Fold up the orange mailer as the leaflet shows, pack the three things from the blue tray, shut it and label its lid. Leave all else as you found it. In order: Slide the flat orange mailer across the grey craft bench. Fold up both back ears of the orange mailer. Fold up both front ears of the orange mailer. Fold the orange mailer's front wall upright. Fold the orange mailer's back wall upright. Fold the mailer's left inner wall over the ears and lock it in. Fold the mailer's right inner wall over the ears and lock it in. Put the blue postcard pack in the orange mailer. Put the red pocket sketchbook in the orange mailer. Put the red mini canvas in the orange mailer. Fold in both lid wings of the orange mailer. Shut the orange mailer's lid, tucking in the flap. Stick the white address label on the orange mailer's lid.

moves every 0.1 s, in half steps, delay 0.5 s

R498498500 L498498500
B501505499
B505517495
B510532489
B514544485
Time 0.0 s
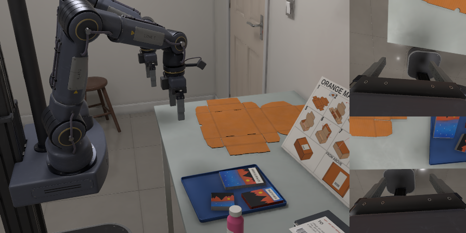C525 R489639556500600500523500403110e432551510 L461648659500600500522500403110e393551654

B516552483
B516553484
B515547485
B511535489
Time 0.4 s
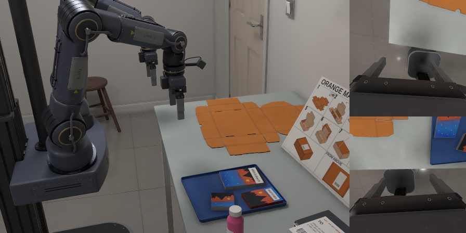C525 R489638559500600500522500402110e432551513 L462647662500600500521500402110e393551657

B506520493
hold
hold
hold
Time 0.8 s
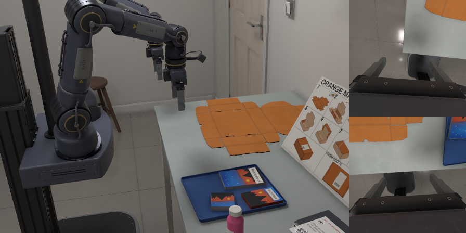C525 R490639577500600500517500401110e431552531 L469648681500600500517500401110e399551677

hold
hold
hold
hold
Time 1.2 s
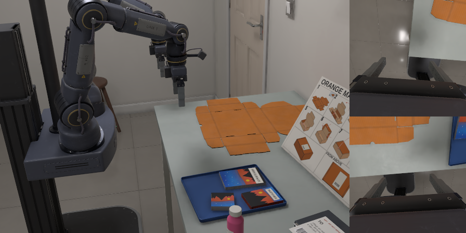C525 R491638582500600500515500401110e431551540 L471647687500600500515500401110e402551687

R541494498504502501460 L541486484498502500460
R583490498506504501460 L584476468496502499460
R607492498508506501460 L609472460494504499460
R606490497508506499500 L607470459494504499500
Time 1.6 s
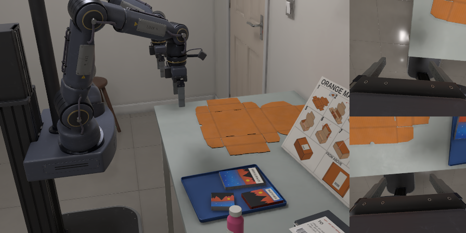C525 R491638582500600500515500401110e431551540 L471648687500600500515500401110e402551687

R600488497508504499460 L601468460494504497500
R593488498508504499460 L601468460494504497460
R561494499504502499471 L603470461494504497460
L596474464494504499468
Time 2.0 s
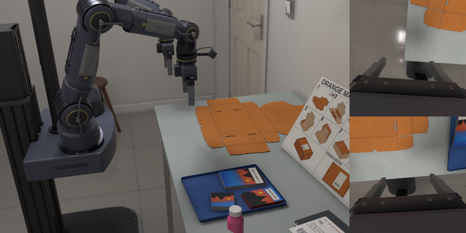C525 R502637582499600503513503401105e436553542 L483644683500600498514498401110e409553686

L558482476
L519492493498500498500
L500496500
R498498502 L498498502
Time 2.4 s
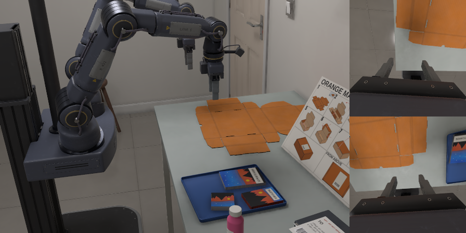C525 R523635582499600509510509401047e451560547 L505638675500600494511494401065e426558683

hold
R498506500e504510501 L498506502e502508500
R498516500e502520500 L498516502e502520500
R498530500e502534500 L498530500e502534500
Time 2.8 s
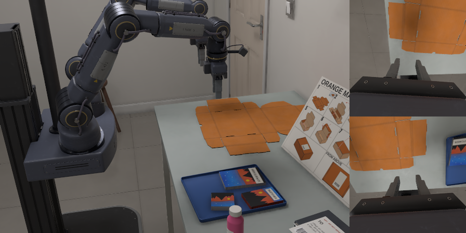C525 R524635582499600509510509401040e453561548 L515635670500600491510491401040e438564680

R498540500e504542501 L498542500e504542501
R498552500e504546501 L498552500e504546501
R498552500e504546501 L498552500e504546501
R498546500e504544501 L498544500e502544500
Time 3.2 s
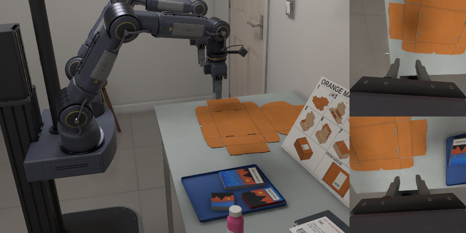C525 R524636582499600508510509401040e453562548 L515636671501600491510491401040e437564680

R498534500e502542500 L498534500e502542500
R498538500e502544500 L498538500e502544500
R498540500e502544502 L498540500e502544498
R498542500e502544502 L498542500e502544498
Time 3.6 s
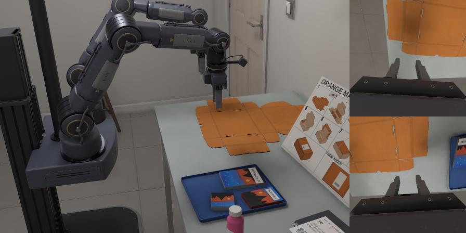C525 R524646582499600508510508401040e453569547 L515646671501600491510491401040e438572680

R498540500e502544500 L498540500e502544500
R498538500e502544500 L498538500e502544500
R498540500e502544500 L498540500e502544500
R498542500e502544500 L498542500e502544500
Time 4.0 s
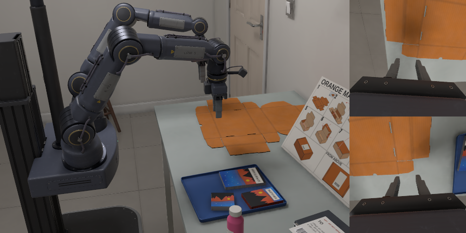C525 R524655582499600509510509401040e453578547 L515655671501600491510491401040e438581680

R498542500e502544500 L498542500e502544500
R498538500e502542502 L498538500e502544498
R498532500e500544502 L498532500e500544498
R498520500e500534502 L498520500e500534498
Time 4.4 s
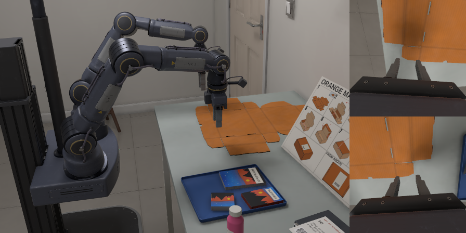C525 R524664582499600508510509401040e453587547 L515664671501600491510491401040e438590680

hold
hold
hold
hold
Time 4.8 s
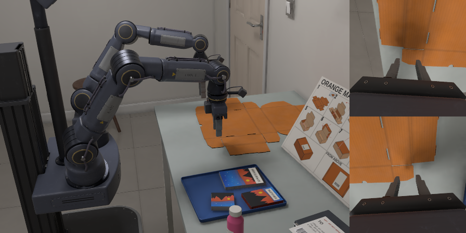C525 R524673582499600508510509401040e453596547 L515673671501600491510491401040e438599680

hold
R498522500 L498522500
R498544500500502500500 L496544499
R498550500 L496550499
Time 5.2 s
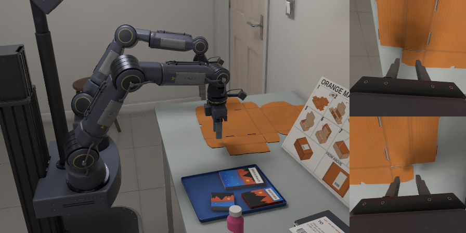C525 R524674582499600509510509401040e453600548 L515674671501600491510491401040e437603680

R498540500 L496540497
R496528499 L496528497
R496518499 L498518498
L498508500
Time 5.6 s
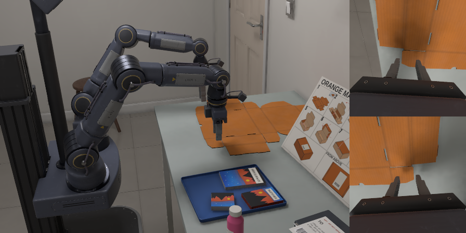C525 R524677582499600508510509401040e453600548 L515677670501600491510491401040e438603680

R498506500
hold
hold
R497504508 L499504492
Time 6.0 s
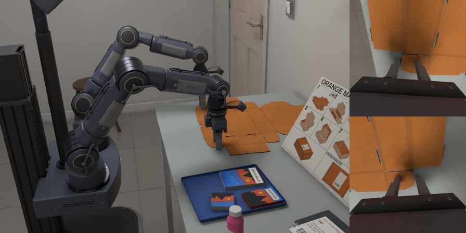C525 R524685582499600509509509401040e455602548 L515685670501600491510491401040e439604680

R496500516 L500500484
R496498516
L499498490
hold
hold
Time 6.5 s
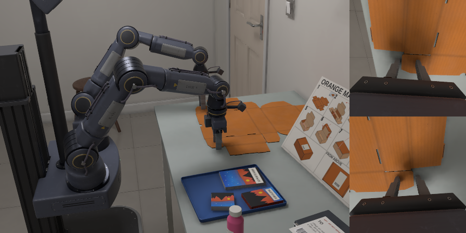C525 R524685582500600508509508401040e455602548 L515685670501600492510492401040e439604680

R497494506500500500500 L499494494502502500500
R497490504494500499500 L499490494506502501500
R499486506490500499500 L499486494510500501500
R495484505490500499500 L495484493510500499500
R481488503494498499500 L481488489506500499500
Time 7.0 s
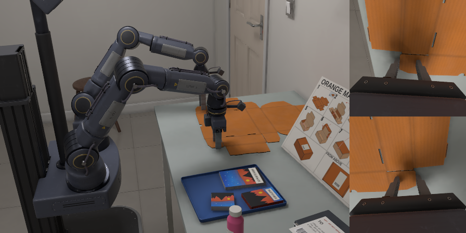C525 R523685583499600508509508401041e455602549 L515685669501600492510492401041e439604680

R464492499 L462494486
R442496493 L436498480498498500500
R427498491502498500500 L420496478
R417498490502496500500 L410496477498498500500
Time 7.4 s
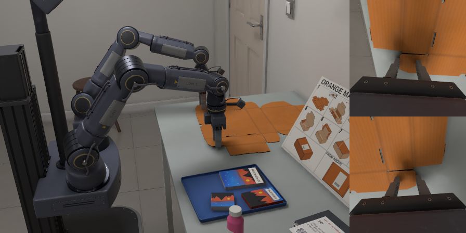C525 R523684583500600502509502400041e455602550 L515683669500600498510499401041e440604678

R417498490 L408496476498496500500
R419498488502496500500 L411498475
R415498487 L409498474498498502500
R417498488502496500500 L408498476498498502500
